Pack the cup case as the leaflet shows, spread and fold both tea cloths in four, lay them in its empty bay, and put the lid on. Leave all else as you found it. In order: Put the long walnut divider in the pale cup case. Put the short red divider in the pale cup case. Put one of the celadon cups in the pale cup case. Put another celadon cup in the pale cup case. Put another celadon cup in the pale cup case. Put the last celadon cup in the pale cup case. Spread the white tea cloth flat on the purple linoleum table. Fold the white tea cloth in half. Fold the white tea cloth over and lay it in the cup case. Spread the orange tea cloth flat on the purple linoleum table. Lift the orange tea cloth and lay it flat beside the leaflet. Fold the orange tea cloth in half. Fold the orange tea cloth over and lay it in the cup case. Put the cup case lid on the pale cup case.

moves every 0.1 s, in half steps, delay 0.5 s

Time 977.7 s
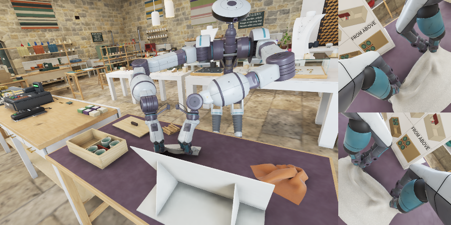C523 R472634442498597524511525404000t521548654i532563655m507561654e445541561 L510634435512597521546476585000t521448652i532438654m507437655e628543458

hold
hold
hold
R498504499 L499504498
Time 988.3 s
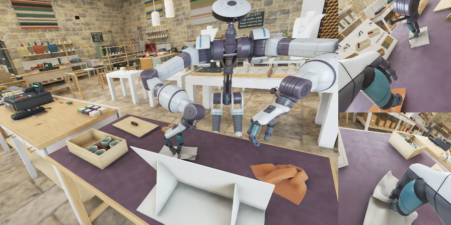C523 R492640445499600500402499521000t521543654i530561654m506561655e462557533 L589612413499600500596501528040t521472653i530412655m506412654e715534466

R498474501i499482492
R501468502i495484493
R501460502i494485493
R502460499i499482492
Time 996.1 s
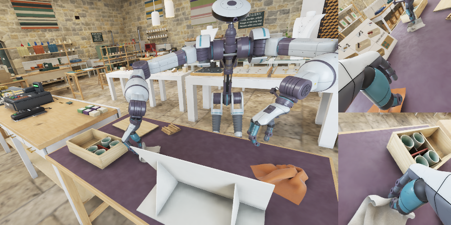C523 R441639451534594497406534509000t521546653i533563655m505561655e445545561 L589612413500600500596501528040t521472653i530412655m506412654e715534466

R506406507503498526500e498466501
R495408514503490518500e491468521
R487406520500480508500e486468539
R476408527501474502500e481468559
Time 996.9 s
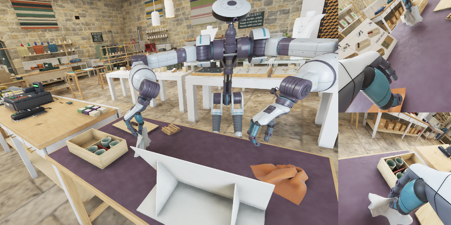C523 R444608452507600499400507506000t521546653i533563655m505561655e444533562 L589613413500600500596500528040t521472653i530412655m506412654e715534466

R432476562498472501500
R429490565500472500500
R427496568498474501500
R429500567498474501500
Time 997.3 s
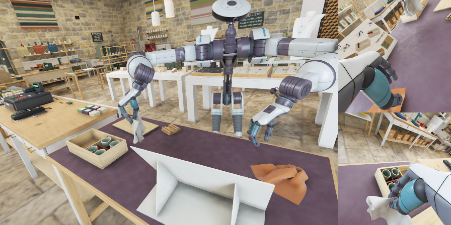C523 R438591459506600500401506487000t521546653i533563655m505561655e440528576 L589612413499600500596501528040t521472653i530412655m506412654e715534466

R429502567498474501500
R429502565499474502500
R429502567499474502500
R429508567498474501500
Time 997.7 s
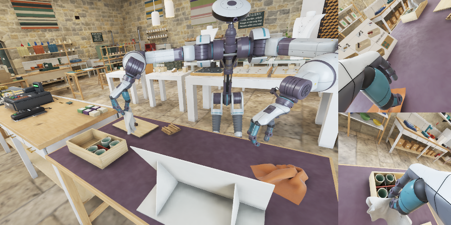C523 R425584471504600501406504467000t521546653i533563655m505561655e438527595 L589612413499600500596501528040t521472653i530412655m506412654e715534466

R431520565498474501500
R434536562498474501500
R437548557498474501500e510506551
R442558553498474501500e510508543
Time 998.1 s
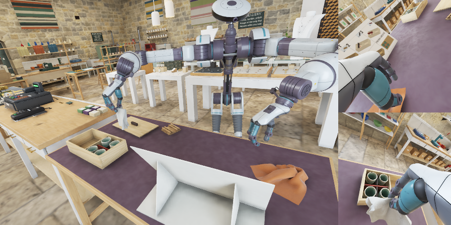C523 R410585485503600501413503450000t521547653i533563655m505561655e439528613 L589612413499600500596501528040t521472653i530412655m506412654e715534466

R447564548499474502500e508508535
R449564547497474503500
R452564544498476501500
R469544531498484501500
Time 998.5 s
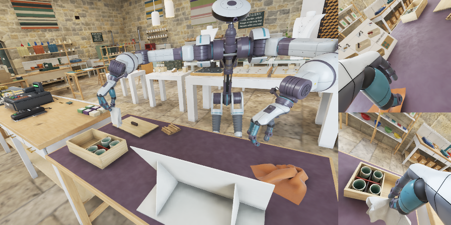C523 R397588498502600501424502435000t521547653i533563655m505561655e441527627 L589612413499600500596501528040t521472653i530412655m506412654e715534466

R487516512
hold
hold
R502500499
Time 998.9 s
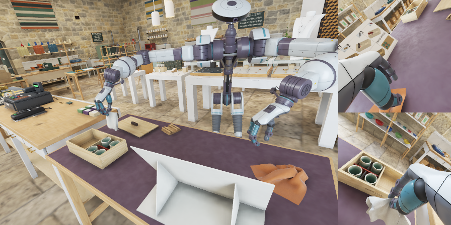C523 R386600509500600500438500422000t521547653i533563655m505561655e443528634 L589612413499600500596501528040t521472653i530412655m506412654e715534466

hold
hold
hold
hold
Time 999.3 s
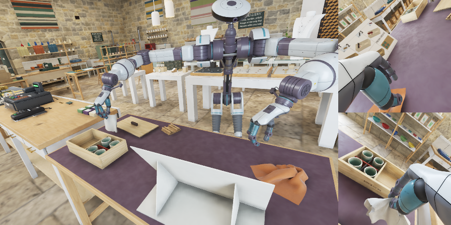C523 R381606513500600500443500418000t521547653i533563655m505561655e444529636 L589612413500600500596501528040t521472653i530412655m506412654e715534466

hold
hold
hold
hold
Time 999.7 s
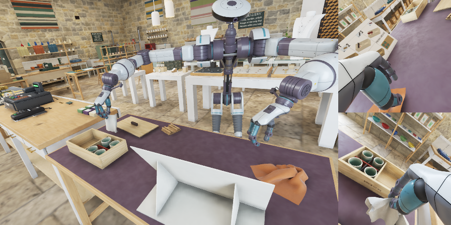C523 R382606513500600500443500418000t521547653i533563655m505561655e444529636 L589612413500600500596501528040t521472653i530412655m506412654e715534466

hold
hold
hold
hold
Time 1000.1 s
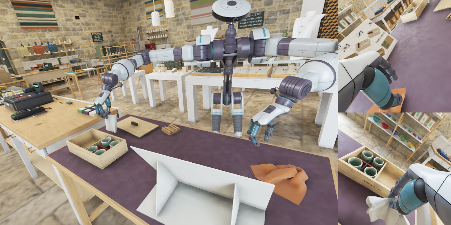C523 R382606513500600500443500418000t521547653i533563655m505561655e444529636 L589612413500600500596501528040t521472653i530412655m506412654e715534466

hold
hold
hold
hold
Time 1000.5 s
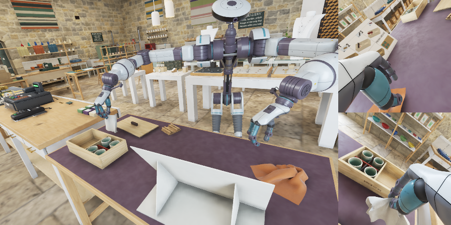C523 R382606513500600500443500418000t521547653i533563655m505561655e444529636 L589612413500600500596501528040t521472653i530412655m506412654e715534466

hold
hold
hold
hold
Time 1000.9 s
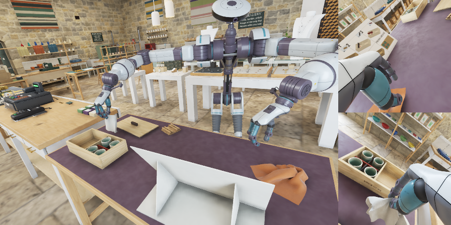C523 R382606513500600500443500418000t521547653i533563655m505561655e444529636 L589612413500600500596501528040t521472653i530412655m506412654e715534466

hold
hold
hold
hold
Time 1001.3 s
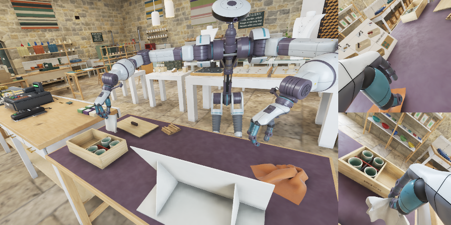C523 R382606513500600500443500418000t521547653i533563655m505561655e444529636 L589612413500600500596501528040t521472653i530412655m506412654e715534466

hold
hold
hold
hold
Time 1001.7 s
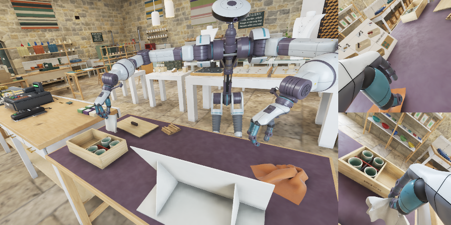C523 R382606513500600500443500418000t521547653i533563655m505561655e444529636 L589612413500600500596501528040t521472653i530412655m506412654e715534466

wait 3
R483512476
R468524451499500502500
R460532436497500503500 L499502498
R458532437497500503500
R458530439495500504500
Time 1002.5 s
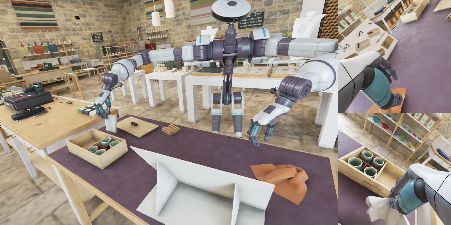C523 R382606513500600500443500418000t521547653i533563655m505561655e444529636 L589612413500600500596501528040t521472653i530412655m506412654e715534466

R461530440495500504500
R465536447493500506500
R466540451492500508500
R470544458488502509500
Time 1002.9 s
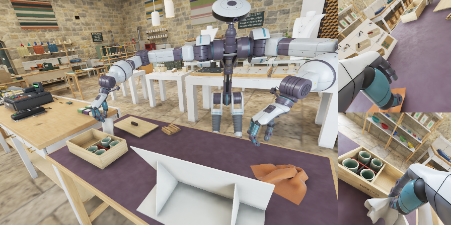C523 R376610505499600499443498418000t521547653i533563655m505561655e441529626 L589612413500600500596500528040t521472653i530412655m506412654e715534466

R475544461486502510500
R475544463486500510500e502512460
R475542463486500510500e499514452
R475538463484500511500
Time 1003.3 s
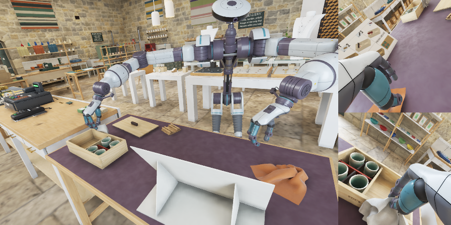C523 R368616493498600495443495418000t521547653i533563655m505561655e439531612 L589612413500600500596500528040t521472653i530412655m506412654e715534466

R478538465485500512500
R476532467485500512500
R479526468484500511500
R479526470484500511500
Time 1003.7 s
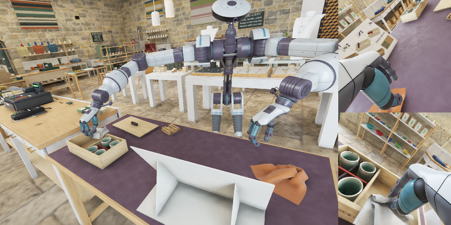C523 R362625485492599488443485419000t521547653i533563655m505561655e438534602 L589612413500600500596500528040t521472653i530412655m506412654e715534466

R481524474486500510500
R488516485491500506500
R493506496
hold
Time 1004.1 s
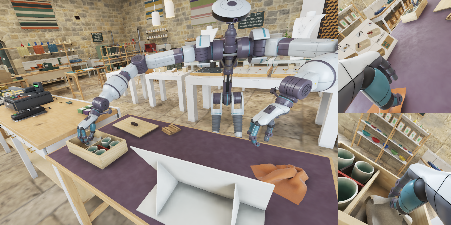C523 R357632477484596478445473421000t521547653i533563655m505561655e438538594 L589612413500600500596501528040t521472653i530412655m506412654e715535466

hold
hold
R500502500i496483492m501491495 L547500489499486498500t500502500i500499500m500498500
R502502501t502522492i496487494m501494496 L592500479500470500500i500498500e564484538
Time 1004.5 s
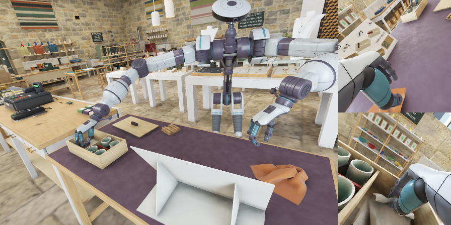C523 R353636472479593470447463424000t521547653i533563655m505561655e439545589 L589613413500600500596500528040t521472653i530412655m506412654e715535466

R505500505t501509498i497498498m501503499 L621500471500460500500m500498500e580482551
R506494507t501503500i499502500m501505500 L619498474501460502500e574486550
R504500507t501498500i500505499m501509499 L619502474500460500500e570494551
R501502504t502500500i500502499m500505499 L615500473500462500500e566494552
